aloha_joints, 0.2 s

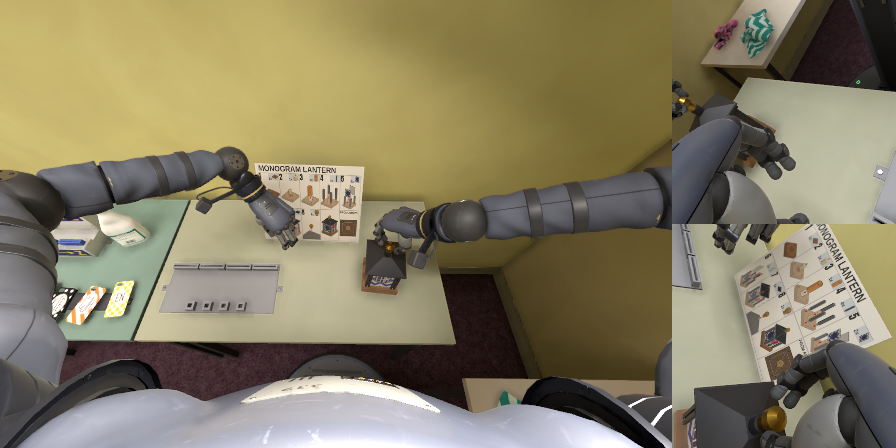R joints 95 48 -129 123 34 -32 59, 428 -120 206, 0 -1 -100, 67 74 0, 28, tips 15 25 125, 24 68 125, 7 68 125, -10 41 65, -21 39 60. L joints 74 44 -100 87 119 -65 -94, 452 165 176, 0 -1 -100, 56 83 0, 39, tips 15 -20 124, 24 -74 126, 6 -74 125, -10 -40 66, -21 -39 59. Torso joints 788. Base. Camera 121 3 759, 55 2 -84, 4 -100 0
[1.294, 0.766, -1.750, 1.526, 2.079, -1.139, -1.640, 0.41, 0.015, -0.020, 0.124, 0.024, -0.074, 0.126, 0.006, -0.074, 0.125, -0.010, -0.040, 0.066, -0.021, -0.039, 0.059, 1.657, 0.840, -2.258, 2.155, 0.602, -0.555, 1.022, 0.29, 0.015, 0.025, 0.125, 0.024, 0.068, 0.125, 0.007, 0.068, 0.125, -0.010, 0.041, 0.065, -0.021, 0.039, 0.060, 0.788, 0.000, 0.000, 0.000]

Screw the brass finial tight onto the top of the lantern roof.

[1.294, 0.766, -1.749, 1.525, 2.079, -1.139, -1.641, 0.41, 0.015, -0.020, 0.124, 0.024, -0.074, 0.126, 0.006, -0.074, 0.125, -0.010, -0.040, 0.066, -0.021, -0.039, 0.059, 1.658, 0.839, -2.259, 2.153, 0.603, -0.553, 1.019, 0.29, 0.015, 0.025, 0.125, 0.024, 0.067, 0.125, 0.007, 0.068, 0.125, -0.010, 0.041, 0.066, -0.021, 0.040, 0.059, 0.788, 0.000, 0.000, 0.000]
